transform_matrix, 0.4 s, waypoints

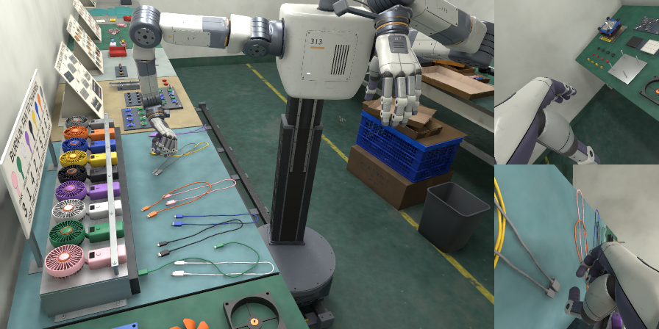R 102 -553 58, 52 -27 -81, 46 89 0, 8, tips 17 30 107, 18 63 108, 7 43 74, -10 40 66, -21 39 59. L 607 -15 498, 0 0 -100, -100 0 0, 96, tips 15 12 123, 21 -106 124, 4 -106 125, -13 -107 122, -28 -104 102. Base. Camera 1285 -321 791, -84 6 -54, 4 100 5
right matrix: -0.719 0.462 0.519 0.102 0.375 0.887 -0.270 -0.553 -0.585 0.000 -0.811 0.058; gripper: 0.008; thumb: 0.017 0.030 0.107; index: 0.018 0.063 0.108; middle: 0.007 0.043 0.074; ring: -0.010 0.040 0.066; little: -0.021 0.039 0.059
left matrix: 0.001 -1.000 -0.001 0.607 -1.000 -0.001 -0.001 -0.015 0.001 0.001 -1.000 0.498; gripper: 0.096; thumb: 0.015 0.012 0.123; index: 0.021 -0.106 0.124; middle: 0.004 -0.106 0.125; ring: -0.013 -0.107 0.122; little: -0.028 -0.104 0.102
base: 0.000 0.000 0.000

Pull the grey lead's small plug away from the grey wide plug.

right matrix: -0.861 0.405 0.307 0.084 0.379 0.914 -0.142 -0.556 -0.338 -0.006 -0.941 0.026; gripper: 0.005; thumb: 0.017 0.031 0.107; index: 0.018 0.059 0.107
left matrix: 0.001 -1.000 -0.001 0.607 -1.000 -0.001 0.000 -0.015 0.000 0.001 -1.000 0.497
base: 0.000 0.000 -0.001
